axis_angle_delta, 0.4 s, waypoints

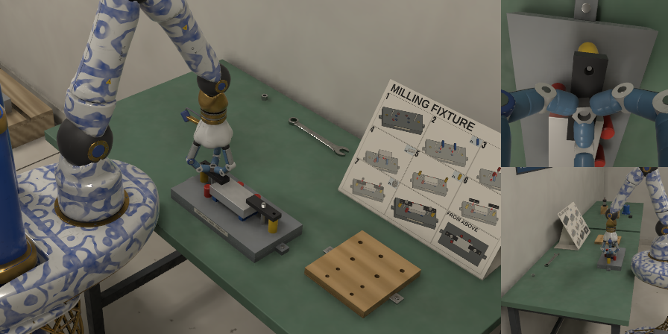R 369 -41 81, 1 0 -100, 92 -40 0, 13, tips 0 -14 132, 12 7 132, -13 7 131. Base. Camera -596 -1168 1196, 56 58 -60, 74 -67 4

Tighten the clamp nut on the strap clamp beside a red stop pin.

position: 0.0 0.0 0.1; rotation: 0.01 0.01 -1.00 54.9; gripper: 0.0; thumb: 0.0 0.4 -0.3; index: -0.7 -0.4 -0.4; middle: 0.6 -0.3 -0.4
